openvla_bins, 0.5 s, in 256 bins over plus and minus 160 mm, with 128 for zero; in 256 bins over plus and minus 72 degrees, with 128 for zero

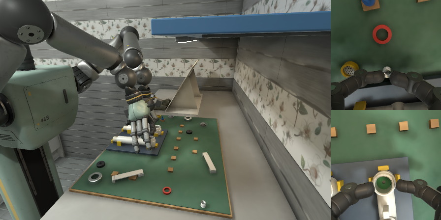R -53 104 656, 36 92 17, -24 27 -93, 27, tips 0 -24 128, 23 83 142, 0 21 131, -23 83 142. L -90 74 832, 2 93 37, 90 15 -42, 6, tips 0 14 129, 23 -92 137, 0 -9 131, -23 -93 137. Base. Camera 397, -2 -93 -37

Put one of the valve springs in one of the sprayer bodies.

142 129 102 128 125 127 33 128 133 127 128 139 122 128 123 125 128 139 121 127 109 118 128 146 135 0 128 128 128 128 134 131 128 128 128 128 129 129 128 128 128
